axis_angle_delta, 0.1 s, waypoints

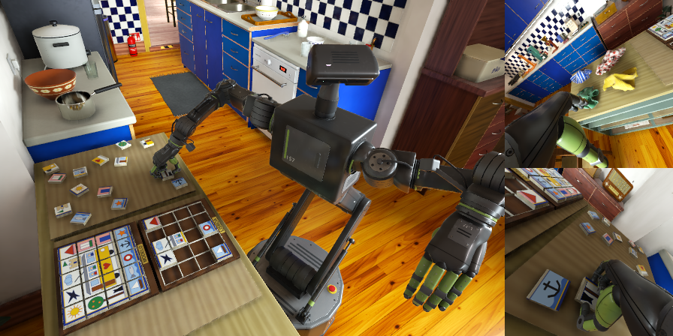R 329 -467 11, -1 1 -100, 95 -30 -1, 26, tips 16 19 107, 16 76 108, 7 44 69, -10 40 61, -21 40 55. L 325 430 311, 0 0 -100, -100 0 0, 96, tips 15 12 123, 21 -106 124, 4 -106 125, -13 -107 122, -28 -104 102. Base. Camera 797 399 813, -59 -52 -62, -68 73 4

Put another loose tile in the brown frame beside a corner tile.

right position: 0.0 0.0 0.4; rotation: -0.62 -0.62 0.49 0.7; gripper: 1.2; thumb: 0.1 1.2 -0.4; index: 0.2 -1.2 -0.4; middle: 0.0 0.0 -0.3; ring: 0.0 0.0 -0.2; little: 0.0 0.1 -0.2
left position: 0.0 0.0 0.0
base: 0.0 0.0 0.0
